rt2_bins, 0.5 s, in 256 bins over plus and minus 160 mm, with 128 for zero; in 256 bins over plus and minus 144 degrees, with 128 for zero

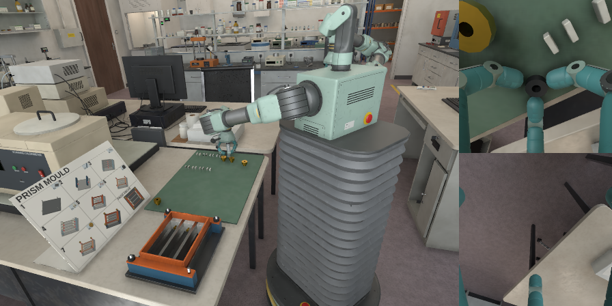R 284 -301 372, 0 0 -100, 72 70 0, 142, tips 0 -82 147, 71 41 147, -71 41 147. L 564 163 8, 0 0 -100, 82 58 0, 27, tips 0 21 133, 19 -11 132, -19 -11 133. Base. Camera -598 861 692, 76 -47 -44, -55 -84 -6

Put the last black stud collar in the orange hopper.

0 128 128 128 128 128 128 0 128 128 128 128 128 128 128 128 128 128 128 129 128 128 128 250 128 128 127 127 128 126 129 129 126 128 128 128
